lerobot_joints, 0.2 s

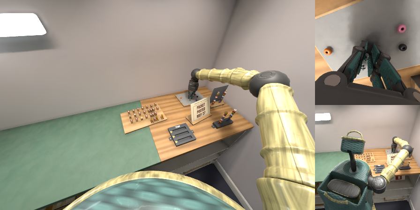R joints 101 21 52 59 118 67 -145, 972 -193 39, 1 0 -100, -10 -99 0, 13. Torso joints 665. Base. Camera 132 11 669, 73 10 -68, 14 -99 0
{"j1.pos": 101.1, "j2.pos": 21.1, "j3.pos": 52.1, "j4.pos": 59.2, "j5.pos": 117.9, "j6.pos": 67.5, "j7.pos": -145.0, "grip.pos": 12, "t1.pos": 664.9, "forward.pos": 0.0, "left.pos": 0.0, "turn_left.pos": 0.0}

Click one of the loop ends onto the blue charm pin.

{"j1.pos": 100.6, "j2.pos": 20.7, "j3.pos": 52.3, "j4.pos": 57.7, "j5.pos": 118.0, "j6.pos": 67.9, "j7.pos": -145.8, "grip.pos": 10, "t1.pos": 664.8, "forward.pos": -0.1, "left.pos": 0.0, "turn_left.pos": 0.0}
